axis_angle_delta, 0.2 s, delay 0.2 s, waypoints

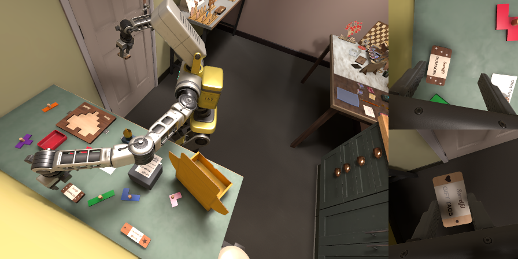R 525 -292 138, 29 -12 -95, -40 -92 0, 44. L 484 569 109, 19 -9 -98, -42 -91 0, 84. Base. Camera 25 785 875, -4 -59 -81, -99 -10 12

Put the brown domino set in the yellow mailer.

right position: 0.0 0.0 0.0; rotation: 0.29 0.31 -0.90 0.4; gripper: 3.9
left position: -1.0 1.6 -3.2
base: 0.0 0.0 0.0
